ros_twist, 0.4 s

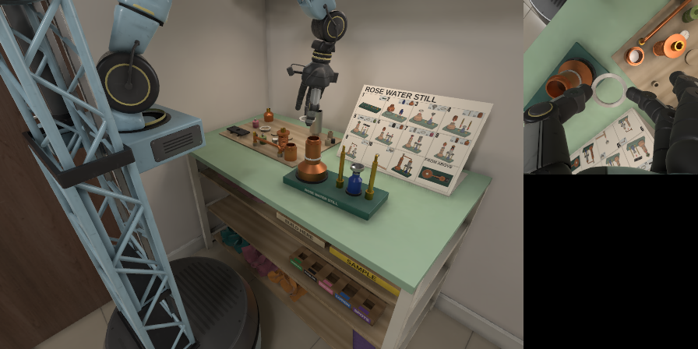R 563 -187 966, -11 14 -98, 77 64 1, 51, tips 0 -41 176, 30 95 176, 0 34 178, -30 99 175. Base. Camera -205 -707 1285, 60 61 -52, 68 -73 -5

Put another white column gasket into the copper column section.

twist: {linear: {x: -0.120, y: -0.142, z: -0.010}, angular: {x: 0.00, y: 0.01, z: 0.00}}
gripper: {position: 0.037}
thumb: {thumb_x: 0.000, thumb_y: 0.000, thumb_z: 0.000}
index: {index_x: 0.000, index_y: 0.000, index_z: 0.000}
middle: {middle_x: 0.000, middle_y: 0.000, middle_z: 0.000}
ring: {ring_x: 0.000, ring_y: 0.000, ring_z: 0.000}
cmd_vel: {linear: {x: 0.000, y: 0.000}, angular: {z: 0.000}}
